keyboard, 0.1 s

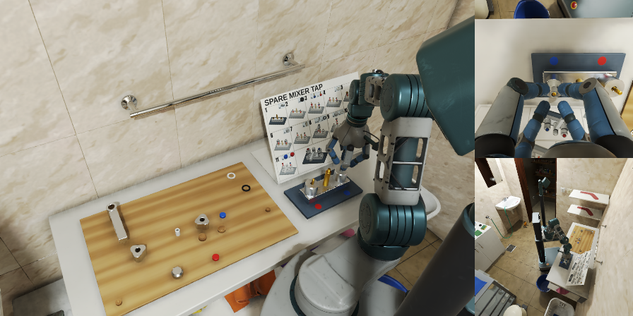R 363 794 876, 0 100 0, -96 0 26, 26, tips 0 -23 157, 22 0 157, 0 23 157, -23 0 158. Base. Camera 916, 1 67 74, 100 -2 0

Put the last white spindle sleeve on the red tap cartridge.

> a7 r11 s3
